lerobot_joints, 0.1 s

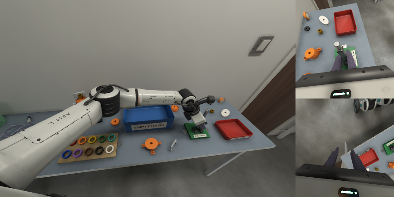R joints 123 78 -117 87 -84 96 -150, 421 -520 178, 0 0 -100, 38 93 0, 49. L joints 80 -3 -95 62 -93 46 -6, 537 -201 53, 18 -54 -82, -95 -33 0, 16. Torso joints 344. Base. Head 13 40. Camera 153 19 522, 75 17 -64, 23 -97 0
{"right_j1.pos": 122.7, "right_j2.pos": 78.2, "right_j3.pos": -116.6, "right_j4.pos": 87.2, "right_j5.pos": -83.9, "right_j6.pos": 95.9, "right_j7.pos": -150.0, "right_grip.pos": 39, "left_j1.pos": 80.1, "left_j2.pos": -3.4, "left_j3.pos": -95.4, "left_j4.pos": 62.3, "left_j5.pos": -93.0, "left_j6.pos": 46.5, "left_j7.pos": -6.0, "left_grip.pos": 12, "t1.pos": 343.7, "forward.pos": 0.0, "left.pos": 0.0, "turn_left.pos": 0.0, "pan.pos": 13.2, "tilt.pos": 40.1}

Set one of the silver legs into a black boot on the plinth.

{"right_j1.pos": 122.7, "right_j2.pos": 78.2, "right_j3.pos": -116.6, "right_j4.pos": 87.1, "right_j5.pos": -83.9, "right_j6.pos": 95.8, "right_j7.pos": -150.0, "right_grip.pos": 39, "left_j1.pos": 80.0, "left_j2.pos": -3.4, "left_j3.pos": -95.5, "left_j4.pos": 62.2, "left_j5.pos": -93.2, "left_j6.pos": 46.3, "left_j7.pos": -5.9, "left_grip.pos": 22, "t1.pos": 343.7, "forward.pos": 0.0, "left.pos": 0.0, "turn_left.pos": 0.0, "pan.pos": 13.2, "tilt.pos": 40.1}
